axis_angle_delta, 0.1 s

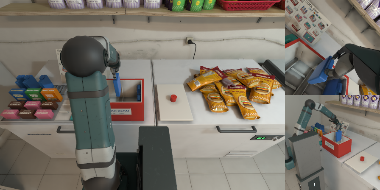R 116 -594 293, 5 0 -100, 0 -100 0, 20, tips 16 22 124, 16 70 125, 6 44 63. Base. Head -90 48. Camera -60 93 865, 0 -67 -74, -100 0 0

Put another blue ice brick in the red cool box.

position: 0.0 0.1 0.2; rotation: -0.94 0.22 -0.25 0.1; gripper: 0.6; thumb: 0.2 2.3 -0.6; index: 0.3 -2.4 -0.7; middle: 0.0 0.0 0.0
base: 0.0 0.0 0.0
